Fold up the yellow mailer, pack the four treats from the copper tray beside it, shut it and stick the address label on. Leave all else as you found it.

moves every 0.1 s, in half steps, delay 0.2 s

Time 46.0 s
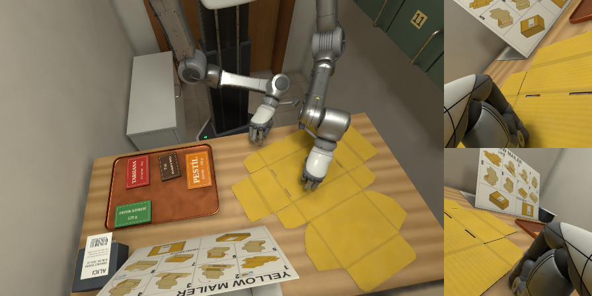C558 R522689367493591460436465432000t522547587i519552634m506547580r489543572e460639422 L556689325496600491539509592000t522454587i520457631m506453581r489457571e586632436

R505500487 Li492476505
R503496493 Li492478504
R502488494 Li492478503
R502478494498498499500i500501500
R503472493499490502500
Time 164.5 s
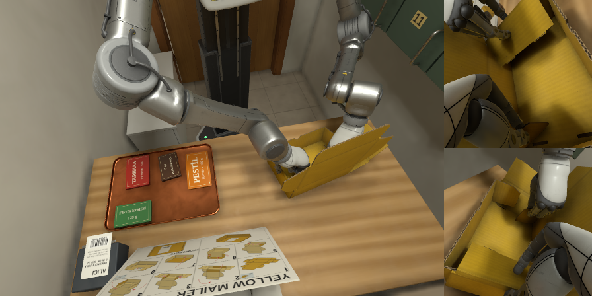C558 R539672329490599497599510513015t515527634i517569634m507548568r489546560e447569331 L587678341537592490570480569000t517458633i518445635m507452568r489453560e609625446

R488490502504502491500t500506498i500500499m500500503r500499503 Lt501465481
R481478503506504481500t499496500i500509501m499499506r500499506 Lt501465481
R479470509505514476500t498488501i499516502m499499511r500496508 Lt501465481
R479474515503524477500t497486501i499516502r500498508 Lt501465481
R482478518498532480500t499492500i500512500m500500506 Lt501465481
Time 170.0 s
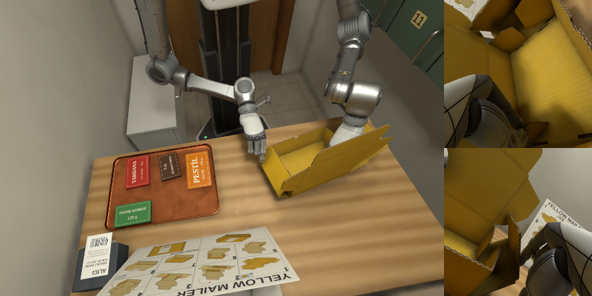C558 R519673346506588452513452413036t513515634i516587636m507547581r489544571e433639426 L587678341537592490570480569000t517458633i518445635m507452568r489453560e609625445

R533494514e528502496 Lt500465481
R528496511 Lt500465481
R520500508 Lt500465481
R515502506i501499499 Lt500465481
R513504505 Lt500465481
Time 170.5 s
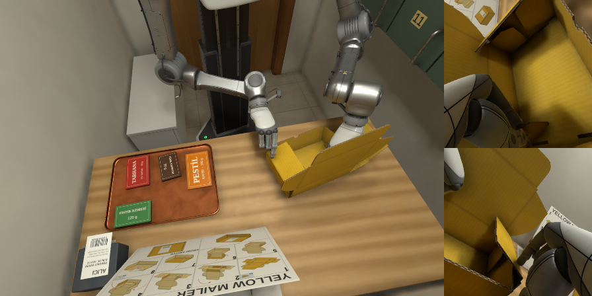C558 R528672350506588452513452413036t513515634i516587636m507547581r489544571e439639426 L587678341537592490570480569000t517458633i518445635m507452568r489453560e609625445

R507504505 Lt500465481
R501504503 Lt500465481
Ri500497501 Lt500465481
Lt500465481
Lt500465481
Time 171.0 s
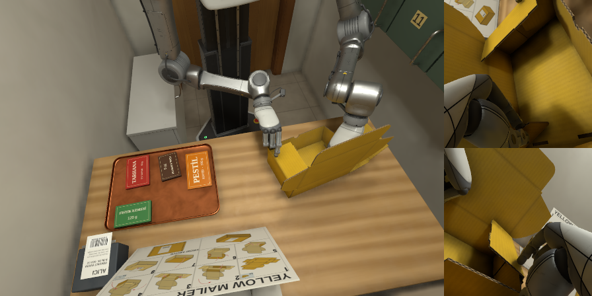C558 R530672351506587452513452414037t513515634i516588635m507547581r489544571e441640426 L587678341537592490570480569000t517458633i518445635m507452568r489453560e609625445

Ri501497500 Lt500465481
R498502499i501496500 Lt500465481
R497508501494500500500 Lt500465481
R497516503477500497500 Lt500465481
R497520503476498496500 Lt500465481
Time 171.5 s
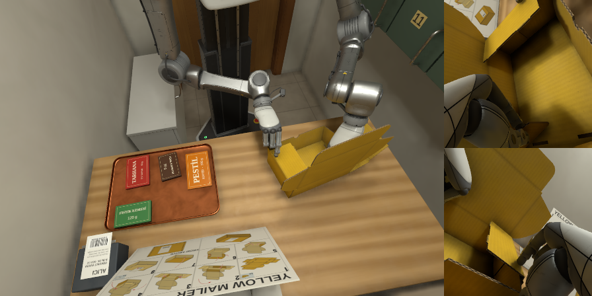C558 R530672350506587451513451414036t513515634i516587635m507547581r489544571e441640426 L587678341537592490570480569000t517458633i518445635m507452568r489453560e609625445

Lt500465481
R496508498498500499500i501494500 Lt500465481
Lt500465481
Ri501493500 Lt500465481
R498504499t502510500i501496500 Lt500465481
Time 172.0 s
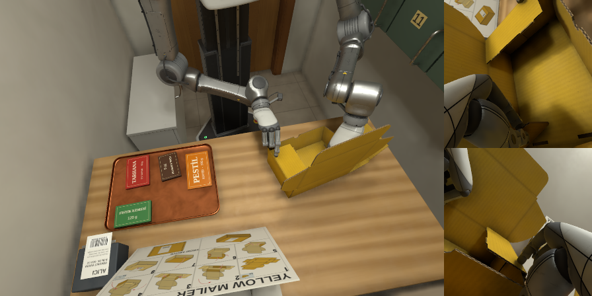C558 R530674350508580440513439421037t513515634i516589635m507547581r489544571e439639425 L587678341537592490570480569000t517458633i518445635m507452568r489453560e609625445

Rt502511500 Lt500465481
Rt502511500 Lt500465481
Rt502511500i501495500 Lt500465481
Rt502512499 Lt500465481
Rt503514498 Lt500465481
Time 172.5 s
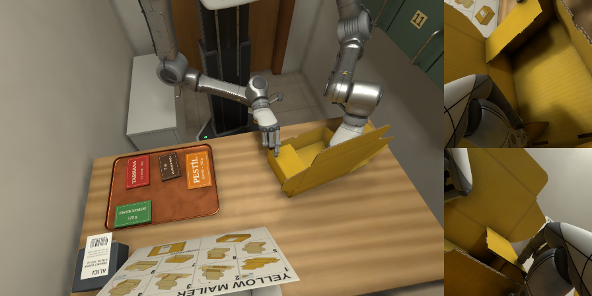C558 R530674351508580440513440421027t514526635i516590635m507547581r489544571e439639425 L587678341537592490570480569000t517458633i518445635m507452568r489453560e609625445

Rt503514497 Lt499465481
Rt503514497 Lt499465481
Rt502512497 Lt499465481
Rt501508498 Lt499465481
Lt499465481
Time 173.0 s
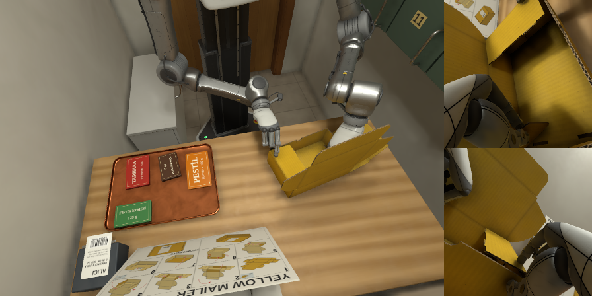C558 R530674351508580440513440421009t517543632i516590635m507547581r489544571e439639425 L587678341537592490570480569000t517458633i518445635m507452568r489453560e609625445

Lt499465481
Lt499465481
R497502497t499498501i501492500m500500499r500500499 Lt499465481
R498500495m500500497r500500498 Lt499465481
R499500493t499498500 Lt499465481
R499500493t499501499i500494500m500500497r500500498 Lt499465482
R499498493t500502499i500496500 Lt499465482
R499498491t500503499 Lt499465481
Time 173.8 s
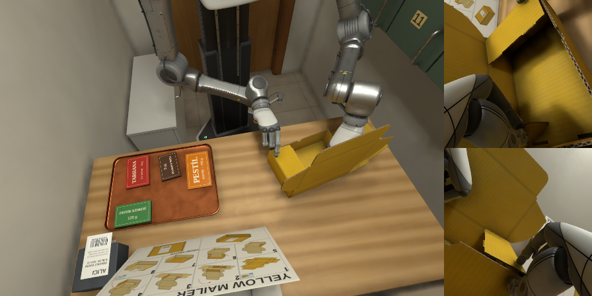C558 R530674350508580440513440421009t517542633i517587635m507547578r489544569e440639424 L587678341537592490570480569000t517458633i518445635m507452568r489453560e609625445

R499498491t500503499 Lt499465481
R500496494t500504499i500496500r500500499 Lt499465481
R500496494t500504499 Lt499465481
R500496494t500504499 Lt499465481
R500496496t500505499i501496500 Lt499465482
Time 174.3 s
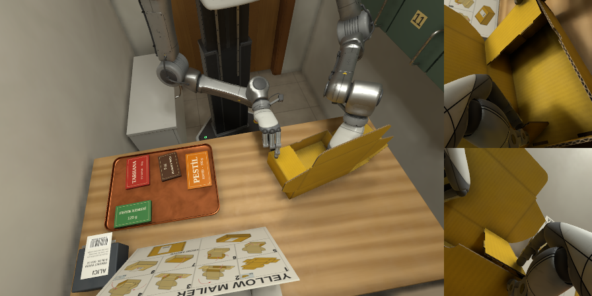C558 R531673348508580441513440421008t517542633i516585635m507547577r489544568e440639424 L587678341537592490570480569000t517458633i518445635m507452568r489453560e609625445

Rm500500499 Lt499465482
R501500498i501496500 Lt499465481
R501504498t500505499m500500498r500501499 Lt499465481
R502508501r500501498 Lt499465481
R502512501 Lt499465482
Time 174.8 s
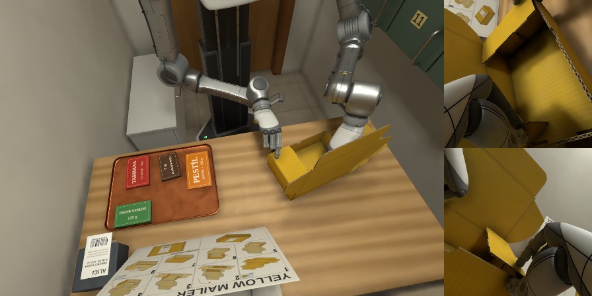C558 R531673347508580441513440421006t517543633i516583635m507547576r489544567e440639423 L587678341537592490569480569000t517458633i518445635m507452568r489453560e609625445

R502512501t500502499i500495499m500500499 Lt499465482
R500512500m500500498r500500499 Lt499465482
R501512498t500503499r500500498 Lt499465481i506530484
Rt499501500i501492500r500500499 Lt499465481
Rt499501500 Lt499465482
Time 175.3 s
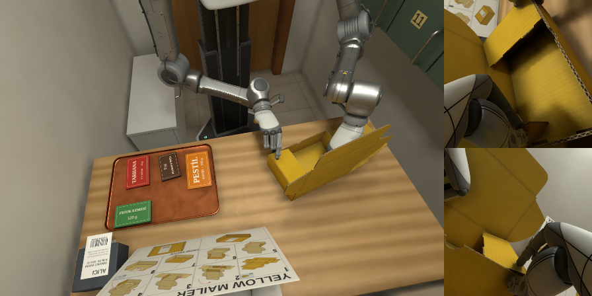C558 R531674348508580440512440421005t518545632i515586635m507547573r489545565e441639423 L587678341537592490569480569000t517458633i518445635m507452568r489453560e609625445

Rm500500501r500500501 Lt499465482
Lt499465482
Rt500501500r500500501 Lt499465482
R503510499 Lt499465482
R504512500 Lt499465482
R504514500 Lt499465482
R502516501t500502499i502491499 Lt499465482
